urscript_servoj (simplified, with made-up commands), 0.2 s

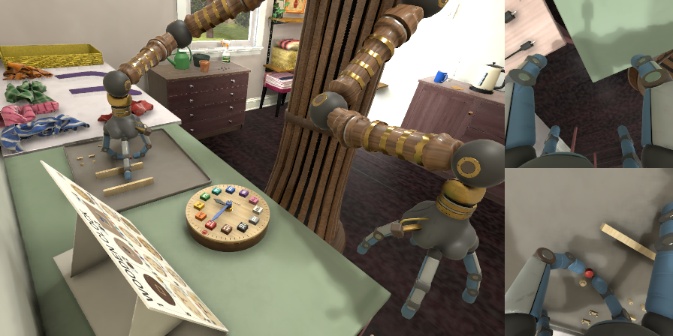R joints 78 60 -103 89 59 -78 58, 593 -522 6, 0 0 -100, 76 -65 0, 25, tips 0 -23 163, 146 0 157, 0 22 163, -146 0 158. L joints -30 45 78 98 -45 -104 33, 629 438 107, 0 0 -100, 0 -100 0, 195, tips 0 110 179, 110 0 179, 0 -110 179, -110 0 179. Torso joints 431. Base. Camera 1187 284 603, -76 -37 -54, -50 86 10
right: servoj([1.3649, 1.0458, -1.7981, 1.5514, 1.0384, -1.3652, 1.0161])
right: rq_move(222)
right: set_thumb([0.000, -0.023, 0.163])
right: set_index([0.146, 0.000, 0.157])
right: set_middle([0.000, 0.022, 0.163])
right: set_ring([-0.146, 0.000, 0.158])
left: servoj([-0.5274, 0.7819, 1.3590, 1.7120, -0.7889, -1.8185, 0.5780])
left: rq_move(0)
left: set_thumb([0.000, 0.110, 0.179])
left: set_index([0.110, 0.000, 0.179])
left: set_middle([0.000, -0.110, 0.179])
left: set_ring([-0.110, 0.000, 0.179])
set_torso([0.431])
set_base([0.000, 0.000, 0.0000])

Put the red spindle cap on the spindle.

right: servoj([1.3655, 1.0458, -1.7983, 1.5528, 1.0377, -1.3651, 1.0171])
right: rq_move(230)
right: set_thumb([0.000, -0.018, 0.163])
right: set_index([0.146, 0.000, 0.158])
right: set_middle([0.000, 0.017, 0.163])
set_base([0.000, 0.000, 0.0001])
